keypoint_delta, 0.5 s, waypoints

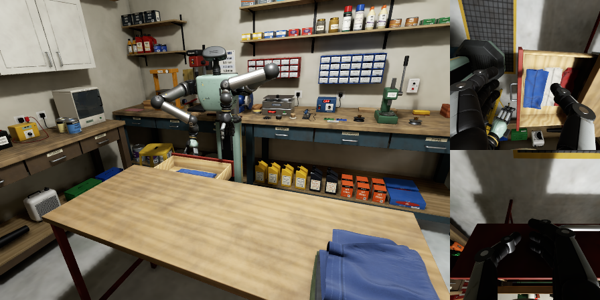R -305 708 1628, -17 90 -39, 94 3 -34, 13, tips 0 -16 145, 23 15 147, 0 15 146, -23 15 146. L -16 477 1445, -4 100 -8, -42 -9 -90, 90, tips 0 55 145, 23 -53 147, 0 -53 147, -23 -53 147. Base. Camera 1463, -2 37 93, 100 5 0

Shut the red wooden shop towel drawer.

R492503486496497495504497492t500500500i500500500m500500500r500500500 L500500501499499495502500503t500500500i500500500m500500500r500500500 B500500500
